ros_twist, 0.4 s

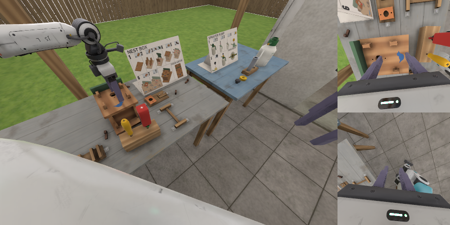R 368 -264 328, 0 0 -100, -95 -32 0, 40. L 465 391 185, 0 0 -100, -55 -84 0, 84. Base. Head 17 52. Camera 142 22 564, 59 18 -78, 29 -96 0

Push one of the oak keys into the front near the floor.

right_twist: {linear: {x: 0.000, y: 0.000, z: 0.000}, angular: {x: 0.00, y: 0.00, z: 0.00}}
right_gripper: {position: 0.040}
left_twist: {linear: {x: 0.068, y: -0.014, z: 0.055}, angular: {x: -0.01, y: 0.00, z: 0.20}}
left_gripper: {position: 0.038}
cmd_vel: {linear: {x: 0.000, y: 0.000}, angular: {z: 0.000}}
head: {pan: 0.00, tilt: 0.00}
